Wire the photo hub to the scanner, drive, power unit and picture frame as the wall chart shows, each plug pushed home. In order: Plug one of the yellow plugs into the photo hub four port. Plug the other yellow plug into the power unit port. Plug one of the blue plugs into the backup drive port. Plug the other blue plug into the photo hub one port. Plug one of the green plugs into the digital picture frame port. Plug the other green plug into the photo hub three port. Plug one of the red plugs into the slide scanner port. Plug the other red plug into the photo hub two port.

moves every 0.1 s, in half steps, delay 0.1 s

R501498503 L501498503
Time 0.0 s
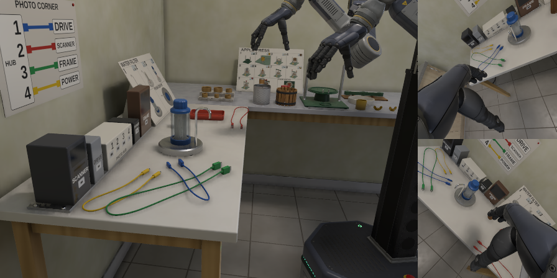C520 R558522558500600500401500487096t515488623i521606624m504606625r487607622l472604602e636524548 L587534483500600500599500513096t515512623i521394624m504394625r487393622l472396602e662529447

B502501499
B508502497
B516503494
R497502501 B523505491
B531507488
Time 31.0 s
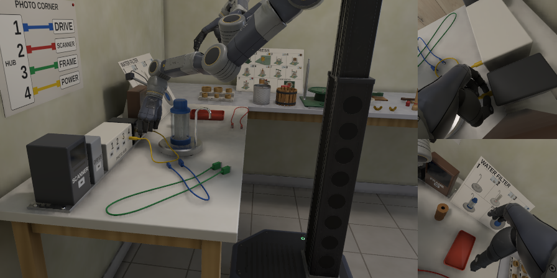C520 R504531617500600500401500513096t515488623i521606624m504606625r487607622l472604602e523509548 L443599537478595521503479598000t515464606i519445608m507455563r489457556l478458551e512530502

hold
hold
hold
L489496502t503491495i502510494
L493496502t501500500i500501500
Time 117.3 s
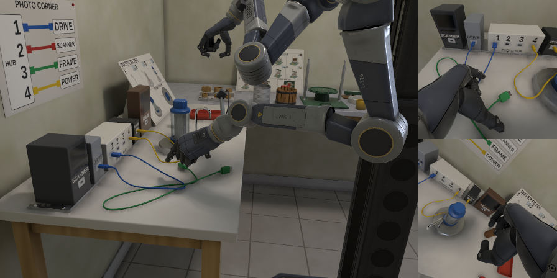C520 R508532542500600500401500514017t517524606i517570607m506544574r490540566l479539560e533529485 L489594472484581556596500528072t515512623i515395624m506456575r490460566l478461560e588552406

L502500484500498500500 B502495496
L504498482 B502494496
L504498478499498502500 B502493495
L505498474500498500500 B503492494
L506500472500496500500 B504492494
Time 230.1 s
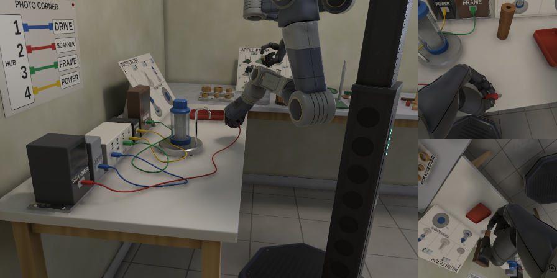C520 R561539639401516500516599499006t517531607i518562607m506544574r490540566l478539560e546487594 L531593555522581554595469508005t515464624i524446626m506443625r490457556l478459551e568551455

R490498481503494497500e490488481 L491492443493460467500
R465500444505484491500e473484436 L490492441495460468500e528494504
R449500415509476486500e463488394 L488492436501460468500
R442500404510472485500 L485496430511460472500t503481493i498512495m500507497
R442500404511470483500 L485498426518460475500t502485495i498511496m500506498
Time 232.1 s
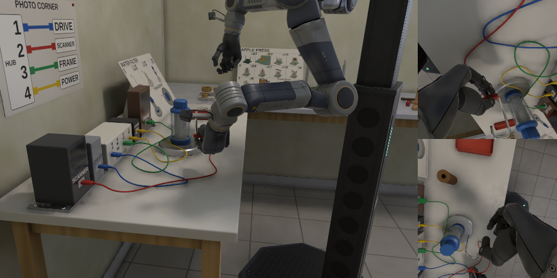C520 R508543549455568443536573558006t517531607i518562607m506544574r490540566l478539560e571482502 L494582482463517592489402514005t515464624i523446626m507443625r490457556l478459551e583550468

R445504407507476488500 L414504513506488500500
R451514409505484491500 L415506517506488502500
R457522405504490495500e497510503 L416508518507488503500t503481492i498512495m499508496
R462528402e497510503 L417512516506490500500t503479492i498513495m498509496
R464532401e496514505 L420518513504492500500
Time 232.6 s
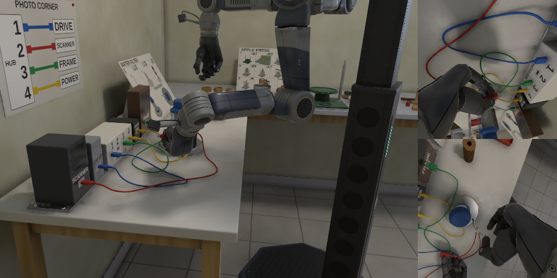C520 R493546523474577441532564570006t517531607i518562607m506544574r490540566l478539560e571484502 L470583484452508587489401503005t515464624i523445626m507443625r490457556l478459551e560555478

R464534403e485514511 L432526511502494501500
R471526423e484512513 L443532509
R489512462 L450536507
L457534507
R504496501 L464530506
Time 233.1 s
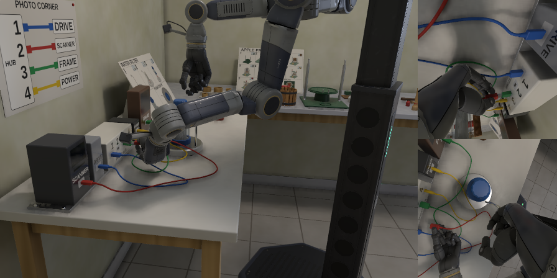C520 R485554502474577441532564570006t517531607i518562607m506544574r490540566l478539560e568488504 L451591486449506586489401500005t515464624i524445626m506443625r490457556l478459551e540553486

L474520505
L488508504500500500500
Lt502481493i498512495
L502498501t502485495i498511496m500507497
hold
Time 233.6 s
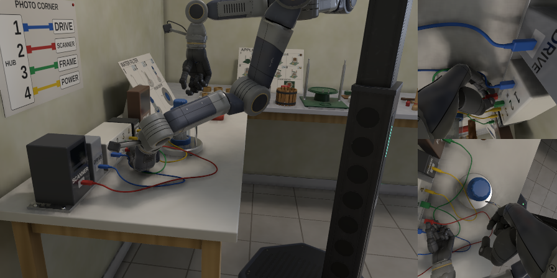C520 R485553502474576441532565569006t517531607i518562607m506544574r490540566l478539560e568488504 L444597487449506586489401500005t515464624i524445626m506443625r490457556l478459551e533551486

hold
hold
R503498503 L504496501
R502498505
hold
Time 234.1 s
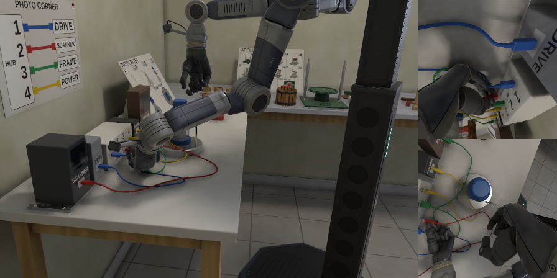C520 R485553502474576441532565569006t517531607i518562607m506544574r490540566l478539560e568488504 L445596487449506586489401500005t515464624i524446626m506443625r490457556l478459551e533551486

hold
hold
L491502507505510498500
L481504512510520495500
L482502508508514496500t502483494
L488498504t502480493i497512496m500508496
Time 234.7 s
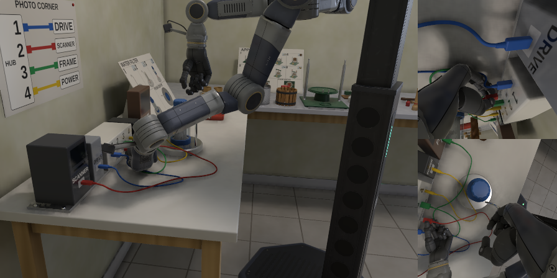C520 R485553502474576441532565569006t517531607i518562607m506544574r490540566l478539560e568488504 L443597489455503589487401497005t515464624i524446626m506443625r490457556l478459551e526549485

Lt502483494i498511496
Lt503481493i497512495
L501498503t503478492i497513495m499510496
Lt502483495i497510497m499507497
hold
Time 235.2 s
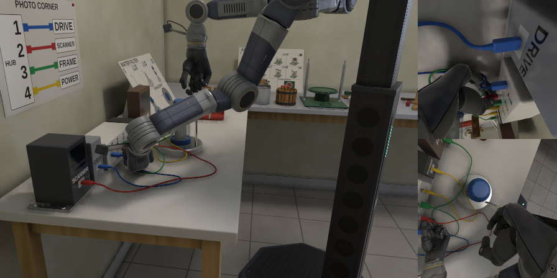C520 R485553502474576441532565569006t517531607i518562607m506544574r490540566l478539560e568488504 L441597489457502590486401496005t514464624i524446626m506443625r490457556l478459551e523548484

Lt502483494i497511496m500508496
Lt502482494
Lt503480493i497513495m499509496
L504498500499496497500t503479492m499510495
L505498498498492495500t502482494i497511496m499508497
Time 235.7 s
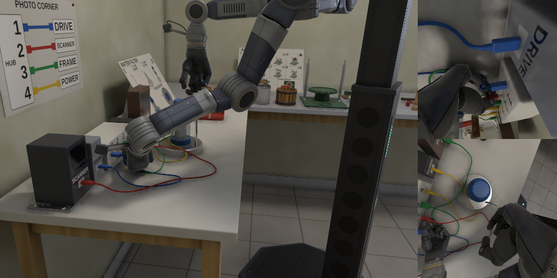C520 R485553502474576441532565569006t517531607i518562607m506544574r490540566l478539560e568488504 L441597489457502590486401496005t514464625i524446627m507443625r490457556l478459551e523548484

L503496499
L499498502500498500500m499508496
L496498500
L493496502
L492496504
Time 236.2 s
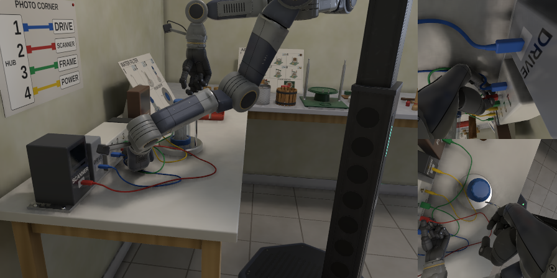C520 R485553502474576441532565569006t517531607i518562607m506544574r490540566l478539560e568488504 L440597489453504588484401496005t514465625i524446627m506444626r490457556l478459551e524548485

L492494504t503481493i498512495m500509496
L492494504t503479492i497513495m500510495
Lt504477491i497514494m499511495
R502500501 Lt504476491
hold
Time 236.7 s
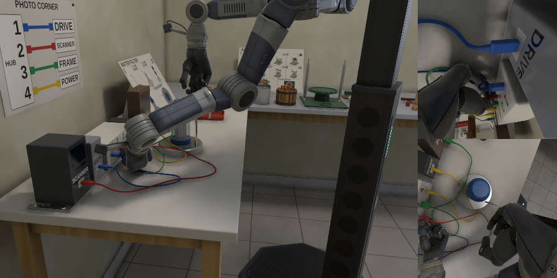C520 R485553502474576441531565569006t517531607i518562607m506544574r490540566l478539560e568488504 L439597489453505588483401496004t513464625i525447626m507443625r490457556l478459551e523548485

Li495512495
hold
Lt505476490i496509496m500513493
L495494507t506474489i496511495m500514493
L493494508
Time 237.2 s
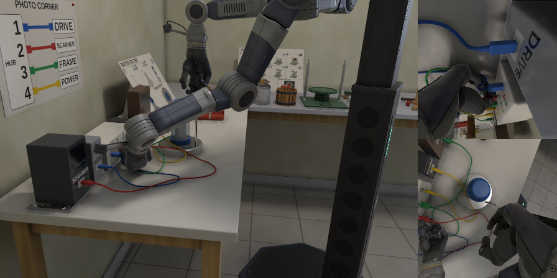C520 R485553502474576441532565569006t517531607i518562607m506544574r490540566l478539560e568488504 L439597489453505588484401496001t512463624i524451625m506442626r490457556l478459551e523548485

L489492511
L485490511
hold
hold
L488490510
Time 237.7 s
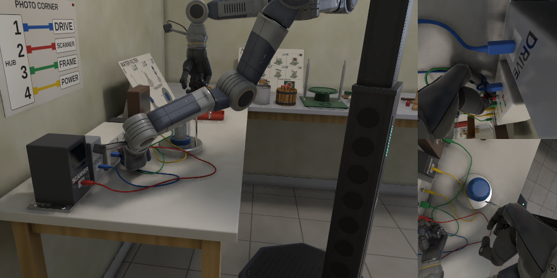C520 R485553502474576441531565570006t517531607i518562607m506544574r490540566l478539560e568488504 L438597489453505588483402497000t511461624i525451625m507442626r490457556l478459551e522547484

L488488508
L488486508
L486486508
hold
hold
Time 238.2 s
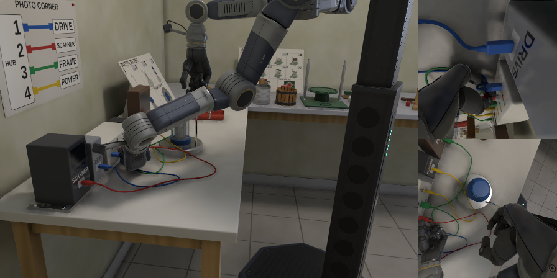C520 R485553502474576441532565569006t517531607i518562607m506544574r490540566l478539560e568488504 L438597489454505588482402497000t510461623i525451625m507441626r490457556l478459551e522547484

L486486508495500502500
L484484509491498501500
L481484510491498501500
L481486510491500501500
L482486508
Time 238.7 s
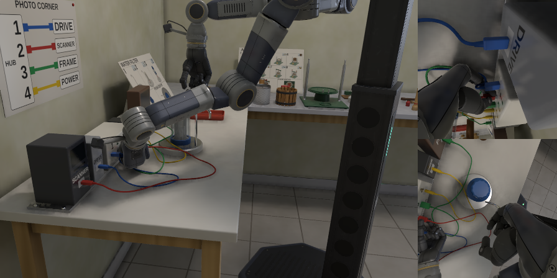C520 R485553502474576441532565569006t517531607i518562607m506544574r490540566l478539560e568488504 L437596489453512588481402503000t510460623i525451625m507441626r490457556l478459551e522547485

L482488508
hold
hold
L491492507t508480492i496509496m498515493r500500501l500500501
L498494506t507491497i498502499m499508496r500501502l501501503
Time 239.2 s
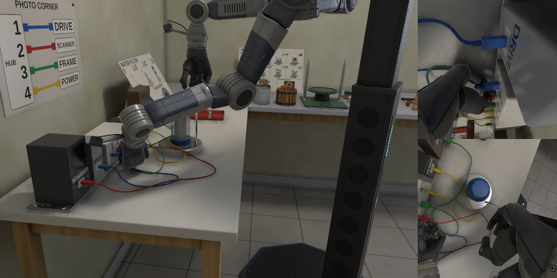C520 R485553502474576441531565570006t517531607i518562607m506544574r490540566l478539560e568488504 L437596489454514588480402505000t509460623i525451625m507440627r490457556l478459551e522547485

L502496505t506504500i500493500m500501498r500501505l501502507
L505498504t506508501i500489500m500498498r500502505l500501504
L507500505t505508501m500498499l500501502
L511500504501500503500t502506501i500487501r500500502l500500502
L512500502501502513500t500502500i499491500r500500502
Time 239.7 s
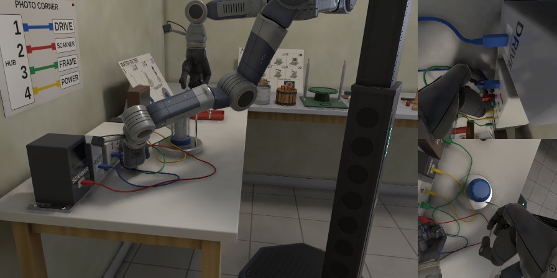C520 R485553502474576441532565569006t517531607i518562607m506544574r490540566l478539560e568488504 L438596489453512588482402504014t515468624i524440625m506438625r490459562l478460556e523548486

L510502502500504522500r500500502
L509502504500506523500r500500502l500500502
L509500505498504523500i500500501r500500502
L507502505499502515500
Li501502501r500501501
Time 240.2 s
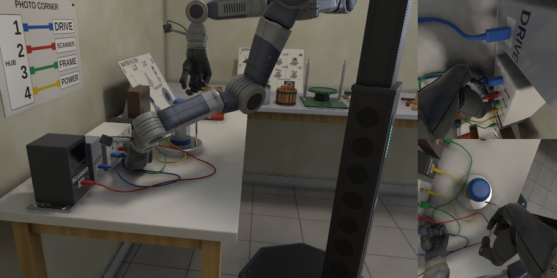C520 R485553502474576441532565569006t517531607i518562607m506544574r490540566l478539560e568488504 L440596490455505589500400506017t515469624i523434625m506439625r490459565l478461559e529550486

Li501503500r500501501
Li501503500m500498501
Lt500498501i500506500m500503501
L501498503t500497501i500507500m500504501
L500498506t500496500i500507499m500505500
Lt500494500i500507500m500506500
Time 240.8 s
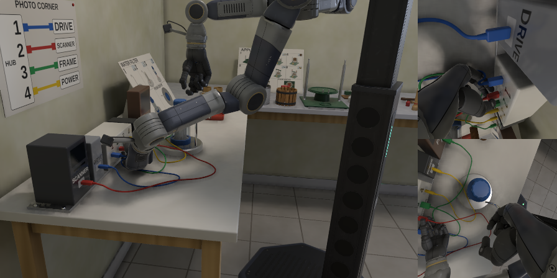C520 R485553502474576441532565569006t517531607i518562607m506544574r490540566l478539560e568488504 L440597490455505589500400506011t515467625i524441626m506442626r490460566l478460560e530550486

Lt500499500i500502500m500506500
Lt501490496i498505497m500505497r500500499l501500499
L502496501t502476491i497513495m499512494r500500497l501500497
Lt503467486i496517493m499515491
Lr500500497l501500497
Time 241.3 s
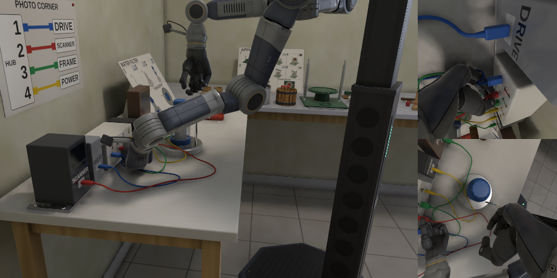C520 R485553502474576441532565569006t517531607i518562607m506544574r490540566l478539560e568488504 L440596491455504589501400505005t515465624i524444626m506446626r490460565l479460558e530550486

L499496502r500500497
L497496503m504513493r500500497l500500498
L493494502r500500497l500500498
L490494503
L488494504r500499497l500499498
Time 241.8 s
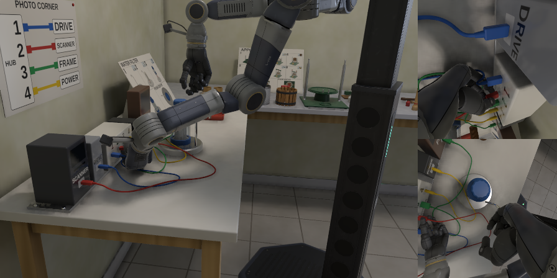C520 R485553502474576441531565569006t517531607i518562607m506544574r490540566l478539560e568488504 L440596491455504589500400505004t515464625i523444626m501447625r490460560l479460555e529550486

L484494503
L482492504
L481492506r500499499l500499498
L479492505
L482492504
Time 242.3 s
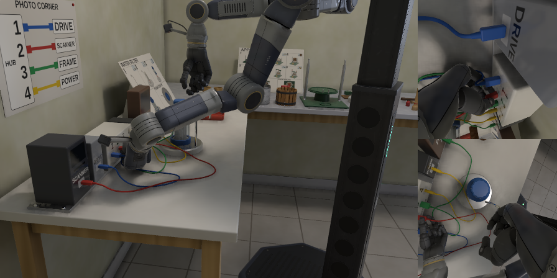C520 R486553502474576441531565569006t517531607i518562607m506544574r490540566l478539560e568488504 L438596491455505589500400505004t514464624i523444626m501446626r490459557l478459552e528549486

L483490504r499499499
hold
hold
R530480528497504501500t499492500i499509500 L490492505t505473489i498515494m505514493r500499500l500500501
R558462556495510502500t499484502i498517501 L494494504t504485495i499506497m505506496r500501502l501501503
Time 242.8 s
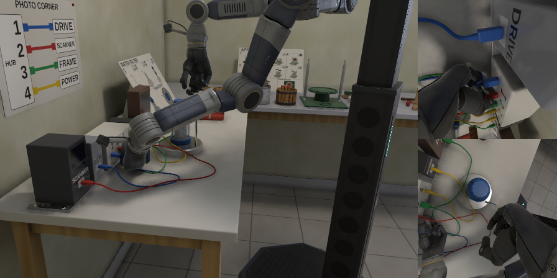C520 R486553503474576441532565569006t517531607i518562608m506544574r490540566l478539560e568488504 L438597491456505589499400505004t513464624i523445626m501446626r490458556l478458551e527549486

R570454565494512504500t498486502 L499494502t502500499i500495500m502496499r500501505l501502507
R571454563495512502500t499491501e543468471 L502496501t501505500i500491500m499492499r500502508l500501505
R570454565495512502500 L504498500t502506500i500493499m500493499l500501503e502500501
R572454563495510502500 L510498497t501506500i500495499r500500505l500500502
R572454563496510500500e526484486 L522498487t500502500r500500502
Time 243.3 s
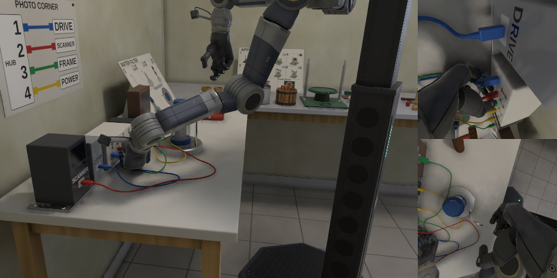C520 R503540521464572440537570562031t516515608i516579608m506544574r490540566l478539560e580480496 L438596491455504589501400505016t515469624i524437625m506438625r490460564l478460557e528550486

R567460559496510500500e518500492 L536496479501500498500i500498500l500500502
R540472536497506501500 L546490474500500496500m500499501
R515490512 L554482475498500493500t500499500i500500501
L557466479499500491500i500501500l501500500
L560452482500502494500i500502500m500501500
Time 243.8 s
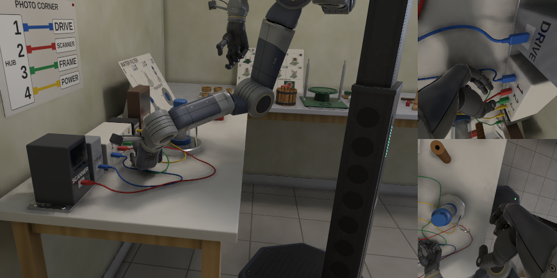C520 R514533530461570440539572558031t516515608i516579608m506544574r490540566l478539560e584478494 L449594485455507589496400506019t515470624i524435625m506436625r490460566l478461559e535552485

L565442481499502497500
L563440481496500499500
L541460488
L514484497500502500500
hold
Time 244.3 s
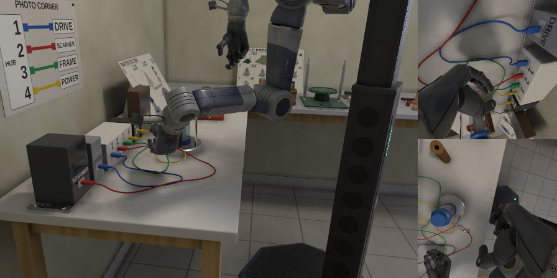C520 R514533530461570440539571558031t516515608i516579608m506544574r490540566l478539560e584478494 L463581481455510589493401508017t515469624i524437625m506437625r490460566l479460559e548555483

hold
hold
L504498500
hold
R504498500 L505498498
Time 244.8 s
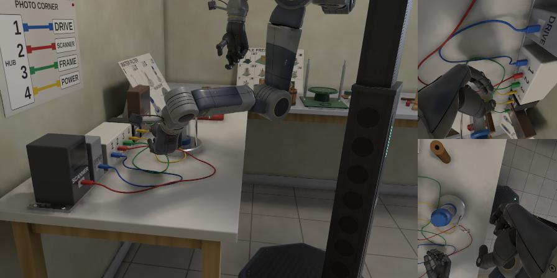C520 R514533530461570440540571558031t516515608i516579608m506544574r490540566l478539560e584478494 L462581481456510589493401508017t515469624i524437625m506437625r490460566l479460559e547555483

hold
R504498501
hold
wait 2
Le487496517
L502498501e478492530
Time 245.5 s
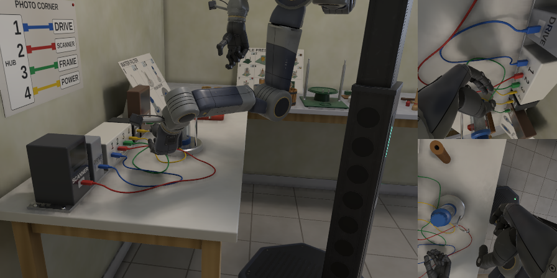C520 R514533530461570440540571558031t516515608i516579608m506544574r490540566l478539560e584478494 L463581480456510589493401508017t515469624i524437625m506437625r490460566l479460559e548555483

Le473490533
Le470490536
Le464486540
Le459482542
Le455478541
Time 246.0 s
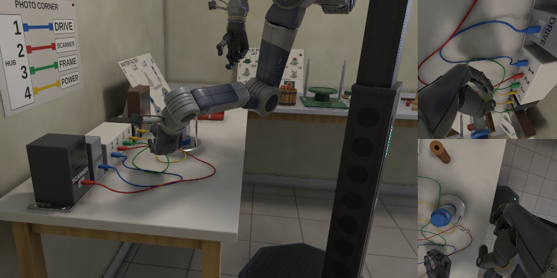C520 R514533530461570440540571558031t516515608i516579608m506544574r490540566l478539560e584478494 L462581480455510589494401508017t515469624i524437625m506437625r490460566l479460559e540552492

Le451474539
Le449470539
Le449466534
Le446462531
Le445460526
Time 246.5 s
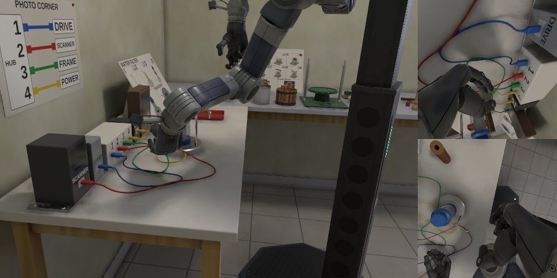C520 R514533530461570440540571558031t516515608i516579608m506544574r490540566l478539560e584478494 L463581480455510589494401508017t515469624i524437625m506437625r490460566l479460559e527545502

Le447458523
Le446456518
Le446454512
Le448452508
Le447448504
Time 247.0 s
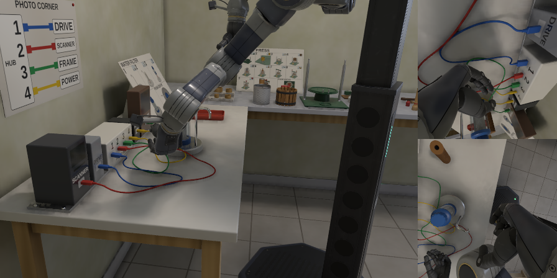C520 R514533530461570440540571558031t516515608i516579608m506544574r490540566l478539560e584478494 L463581480455510589494401508017t515469624i524437625m506437625r490460566l479460559e512533508

Le449446500
Le451446494
Le451444488
Le453444482
Le457444478
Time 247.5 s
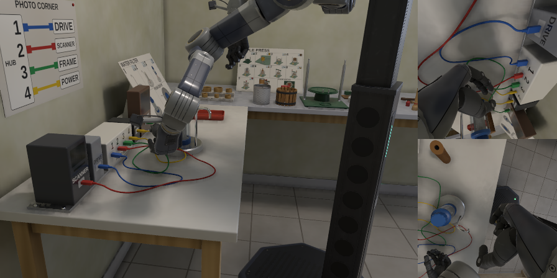C520 R514533530461570440540571558031t516515608i516579608m506544574r490540566l478539560e584478494 L463581480455510589494401508017t515469624i524437625m506437625r490460566l479460559e498518507

Le459444472
Le461442468
Le463440463
L504496500t500503500i500497500m500497500e469446458
L527480485496500499500t500512500i500489500m500488500e479456471
